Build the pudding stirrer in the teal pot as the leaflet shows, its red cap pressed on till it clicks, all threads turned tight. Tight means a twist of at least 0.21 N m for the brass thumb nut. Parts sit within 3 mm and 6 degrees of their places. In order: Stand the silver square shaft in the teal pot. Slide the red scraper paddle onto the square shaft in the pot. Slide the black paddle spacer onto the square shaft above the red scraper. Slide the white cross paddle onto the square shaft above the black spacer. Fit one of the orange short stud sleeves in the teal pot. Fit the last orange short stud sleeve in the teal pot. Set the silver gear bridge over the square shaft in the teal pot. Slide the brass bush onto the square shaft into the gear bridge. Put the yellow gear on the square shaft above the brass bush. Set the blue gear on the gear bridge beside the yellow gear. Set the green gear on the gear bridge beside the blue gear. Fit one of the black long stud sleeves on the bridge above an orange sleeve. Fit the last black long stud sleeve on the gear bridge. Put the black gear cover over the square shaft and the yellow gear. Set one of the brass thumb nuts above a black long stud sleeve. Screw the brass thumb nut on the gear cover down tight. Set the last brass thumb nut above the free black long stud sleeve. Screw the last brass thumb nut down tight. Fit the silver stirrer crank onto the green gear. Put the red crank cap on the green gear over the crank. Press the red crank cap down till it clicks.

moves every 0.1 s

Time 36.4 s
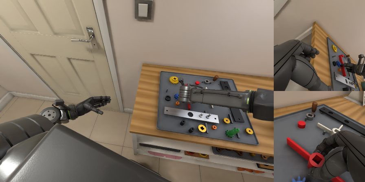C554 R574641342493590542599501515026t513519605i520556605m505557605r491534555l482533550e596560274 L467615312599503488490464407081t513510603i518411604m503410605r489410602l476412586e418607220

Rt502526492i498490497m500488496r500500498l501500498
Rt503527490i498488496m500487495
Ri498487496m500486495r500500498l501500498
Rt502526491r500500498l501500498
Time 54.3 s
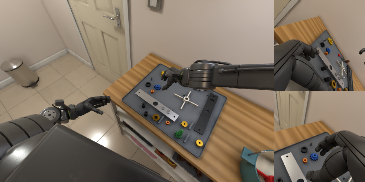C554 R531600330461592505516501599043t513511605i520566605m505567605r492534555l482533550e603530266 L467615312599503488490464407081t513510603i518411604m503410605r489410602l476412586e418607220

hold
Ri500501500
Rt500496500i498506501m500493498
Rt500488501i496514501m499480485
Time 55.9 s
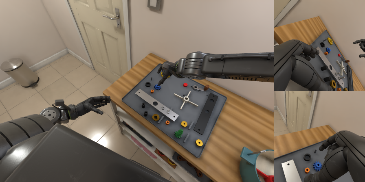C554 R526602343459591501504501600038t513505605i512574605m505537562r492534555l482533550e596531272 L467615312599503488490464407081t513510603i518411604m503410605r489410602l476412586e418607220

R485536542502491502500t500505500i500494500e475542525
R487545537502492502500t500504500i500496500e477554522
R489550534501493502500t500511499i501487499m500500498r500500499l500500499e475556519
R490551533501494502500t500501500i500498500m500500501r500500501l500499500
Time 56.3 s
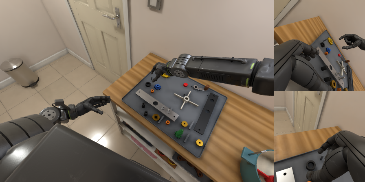C554 R521617356457590497494501600024t513514604i513564605m505537561r492534555l482533550e587545280 L467614312599503488490464407081t513510603i518411604m503410605r489410602l476412586e418607219

R489549532501495501500m500500501r500500501
R492546524501496501500
R495540515
R499528506l500501500
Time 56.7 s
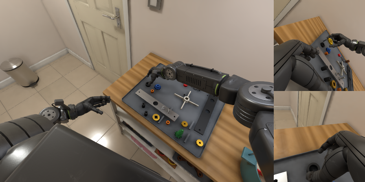C554 R519632364456590495489501599030t513510605i513568605m505537563r492534556l482532550e577564282 L467614311599503488490464407081t513510603i518411604m503410605r489410602l476412586e418607219

hold
hold
hold
hold
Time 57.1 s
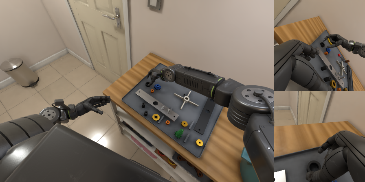C554 R519634364456590495490500599030t513510605i513568605m505537563r492534556l482533550e575567282 L467614311599503488490464407081t513510603i518411604m503410605r489410602l476412586e418607219

R500503499501500500500
R500508499
R500513498
R500515498
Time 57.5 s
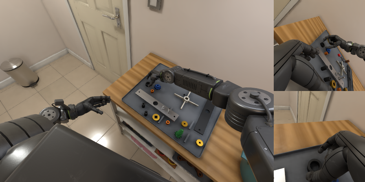C554 R519638364456590496490500599030t513510605i513568605m505537563r492534556l482533550e574569282 L467614312599503488490464407081t513510603i518411604m503410605r489410602l476412586e418607219

R500514498e493517496
R500512499e493517495
R500508499e495514496
Re497510497
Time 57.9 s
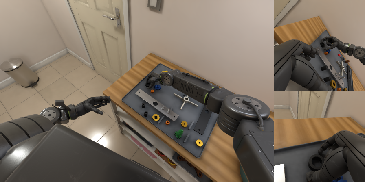C554 R519642364456590496490500599030t513510605i513568605m505537563r492534556l482533550e572575281 L467615312599503488490464407081t513510603i518411604m503410605r489410602l476412586e418607219

hold
R501500499
hold
Rt500503500i500497500
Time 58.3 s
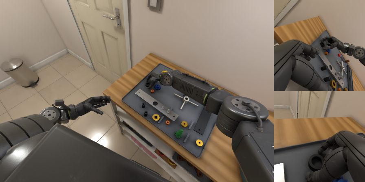C554 R519642364456590496490500599030t513510605i513568605m505537563r492534556l482533550e572577280 L467615312599503488490464407081t513510603i518411604m503410605r489410602l476412586e418607220

R500500498t499505500i500495500
Ri500495500
Rt499505500i500495500
Rt499505500i500495500
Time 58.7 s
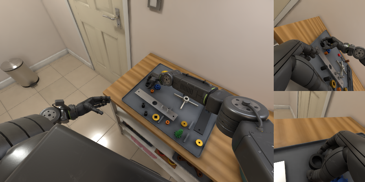C554 R519642364456590496490500599023t514514605i513561605m505537563r492534556l482533550e572577281 L467615312599503488490464407081t513510603i518411604m503410605r489410602l476412586e418607220

Ri500496500
Rt499505500i500495500
Rt499505500i500496500
Rt499506500i500495500
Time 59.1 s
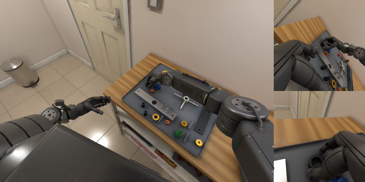C554 R519642364456590496490500599018t514517605i513558606m505537563r492534556l482533550e572577281 L467615312599503488490464407081t513510603i518411604m503410605r489410602l476412586e418607220

Rt499503499i500498499
Rt499509498i501492498m500500499r500500498l500500499
Rt500514496i502487496m500500497l500500498
Rt500516496i502486496r500500497
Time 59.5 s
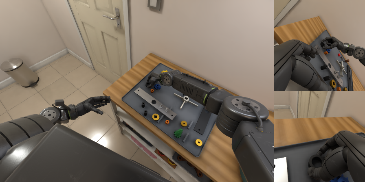C554 R519642364456590496490500599016t514518604i513557605m505537561r492534554l482533549e572577280 L467615312599503488490464407081t513510603i518411604m503410605r489410602l476412586e418607220

Rt500516496i502485496m500500497l501500498
R501498499t500514497i502487496m500500497r500500498l501500498
R501489499t500515497i502485496r500500498
R501478498t500513498i501487497m500500497r500500498l500500498
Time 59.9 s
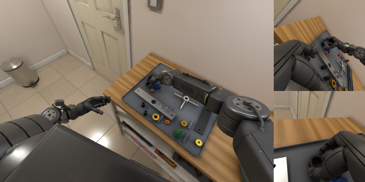C554 R519640364456590496490500599016t513518605i513557605m505537557r492534551l483533546e573575281 L467615311599503488490464407081t513510603i518411604m503410605r489410602l476412586e418607219

R502463493500501500500t501508498i501492498r500500498l500500498
R504452486500503500500t501507499i501493499m500500498r500500498
R507446478500506500500i501493498m500501498l500501499
R509445471500509500500t500509498i501491497r499501499l500501499e539453492
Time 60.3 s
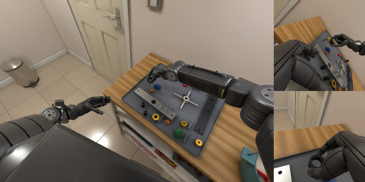C554 R520625360457590498494499600017t513518605i513557605m505538554r492534549l482534545e582565280 L467615311599503488490464407081t513510603i518411604m503410605r489410602l476412586e418607219

R511446466500511501500t500511498i501489497r499501499l500501499
R511446464500513501500t501513497i502488497m500500499r500501499l500501499
R512448462500514501500t501514497i502487497r500501499l500501499
R512452460500516500500t501516496i502486496r500501499
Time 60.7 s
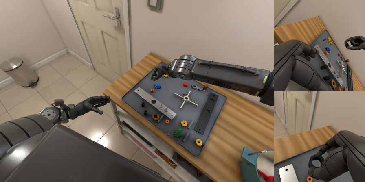C554 R524607348456590505510499599017t513518604i513557605m505538553r492535548l482535544e595552275 L467614312599503488490464407081t513510603i518411604m503410605r489410602l476412586e418607220

R514464456499518500500l500500499e526480480
R514477454499520500500r500501499
R514489455499520500500
R513495459500519500500
